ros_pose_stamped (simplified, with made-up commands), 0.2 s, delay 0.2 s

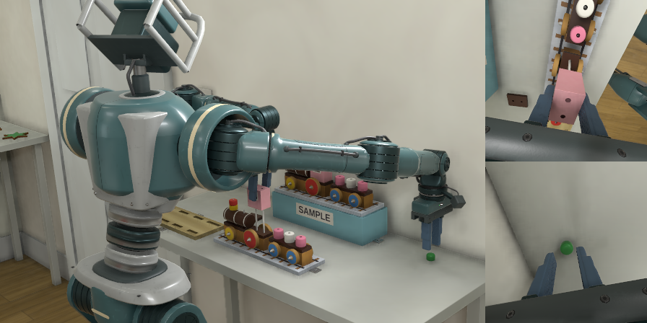R 551 -427 47, -1 0 -100, -100 10 0, 31. L 352 -38 160, 2 16 -99, -100 9 0, 34. Base. Camera -914 -1175 762, 70 66 -29, 67 -74 -6
right_pose: {position: {x: 0.5513, y: -0.4273, z: 0.0474}, orientation: {x: 0.671, y: -0.741, z: -0.001, w: 0.002}}
right_gripper: {position: 0.0307}
left_pose: {position: {x: 0.3522, y: -0.0379, z: 0.1605}, orientation: {x: -0.671, y: 0.737, z: 0.055, w: 0.062}}
left_gripper: {position: 0.0340}
base: {forward: 0.0000, left: 0.0000, turn_left: 0.000}

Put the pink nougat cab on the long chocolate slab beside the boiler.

right_pose: {position: {x: 0.5514, y: -0.4272, z: 0.0476}, orientation: {x: 0.671, y: -0.742, z: -0.001, w: 0.002}}
left_pose: {position: {x: 0.3520, y: -0.0378, z: 0.1293}, orientation: {x: -0.671, y: 0.737, z: 0.055, w: 0.063}}
left_gripper: {position: 0.0324}
base: {forward: -0.0001, left: 0.0000, turn_left: 0.000}
